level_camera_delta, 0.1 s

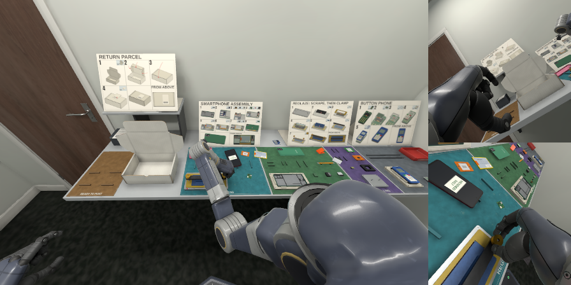R 52 606 455, 0 100 0, 98 0 19, 15, tips 13 32 124, 24 62 125, 6 63 126, -10 43 56, -22 42 51. L -440 490 119, 11 57 81, -8 82 -57, 42, tips 15 -8 118, 15 -86 119, 7 -44 74, -10 -40 66, -21 -39 60. Base. Head -30 40. Camera 663, 0 65 76, 100 0 0

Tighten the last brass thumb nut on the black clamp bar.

R503499499500500500486t502509497i500495498m500496498r500500500l500500500 L500500500500500500501t500500500i500500500m500500500r500500500l500500500 B500500500 E501500
